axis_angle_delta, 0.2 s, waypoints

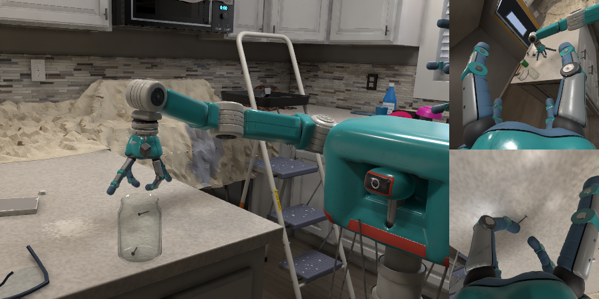R 641 -313 66, 5 1 -100, 30 -95 1, 22, tips 0 -18 111, 96 0 109, 0 18 111, -91 0 113. L 337 185 367, 58 -81 -7, -81 -59 2, 126, tips 0 73 123, 73 0 123, 0 -73 123, -73 0 123. Camera 1111 541 372, -62 -75 -21, -77 63 4

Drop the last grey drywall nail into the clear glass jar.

right position: -0.6 -0.9 -0.7; rotation: -0.35 0.84 0.42 1.9; gripper: 2.2; thumb: 0.0 0.0 0.0; index: 0.1 0.0 0.0; middle: 0.0 -0.1 0.0; ring: -0.3 0.0 -0.3
left position: 0.0 0.0 0.0; rotation: 0.23 -0.96 -0.12 0.1
